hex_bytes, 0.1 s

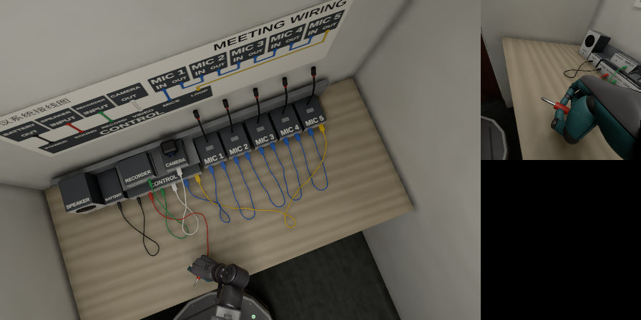R -155 1345 -192, -16 94 -30, -89 -1 46, 0, tips 19 36 104, 19 58 103, 6 33 75, -8 29 70, -16 29 62. Base. Camera 1404, 0 98 18, 100 0 0

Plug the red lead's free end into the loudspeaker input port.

7FD7F27FC7F98027FEFFF800800800800800800800800800800800800800800800859840800
